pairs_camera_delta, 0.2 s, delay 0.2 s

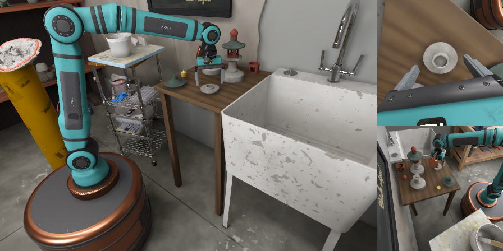R 104 -215 1063, 8 82 57, -100 8 2, 110. Camera 1326, -7 -82 -57

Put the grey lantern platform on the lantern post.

position x=+0 y=+12 z=+9 rotation rx=-0.2 ry=+0.0 rz=+0.1
